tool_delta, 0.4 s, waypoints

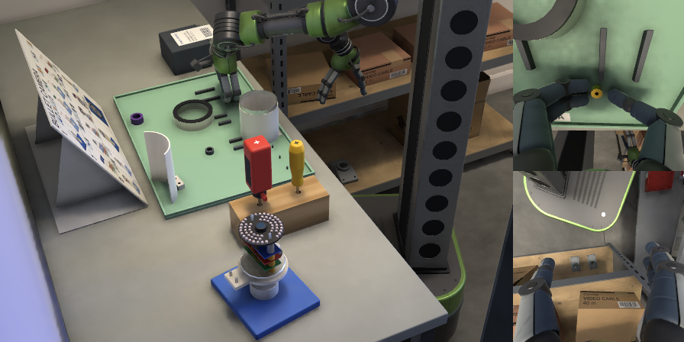R 210 1246 1882, -6 99 -15, -91 -12 -39, 126, tips 0 -75 146, 12 74 147, -12 74 147. L -119 1032 1567, 1 100 0, -31 0 95, 23, tips 0 21 129, 12 -20 130, -12 -20 131. Base. Camera 1902, -3 63 77, 100 4 0

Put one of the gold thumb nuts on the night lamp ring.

R500500500i500500500m500500500 L500500501500500500486t500492500i500508500m500508500 B500500500
